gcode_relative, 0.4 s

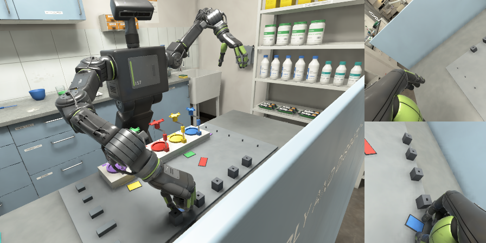R 653 -276 23, 1 0 -100, 62 78 1, 9, tips 15 29 124, 15 64 125, 6 43 75, -10 40 66, -22 39 59. L 414 258 300, 0 0 -100, -100 0 0, 96, tips 15 12 123, 21 -106 124, 4 -106 125, -13 -107 122, -28 -104 102. Base. Camera 961 -511 423, -70 59 -39, 66 75 -6

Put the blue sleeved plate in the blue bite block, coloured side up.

T1 G91 G1 X0.2 Y0.1 Z-0.5 A-0.6 B0.4 C0.0 S10.0
T1 M100 (thumb) -0.1 -1.1 0.3
T1 M100 (index) -0.7 -0.5 1.1
T1 M100 (middle) 0.1 0.0 -1.1
T2 G91 G1 X0.4 Y0.1 Z-0.2
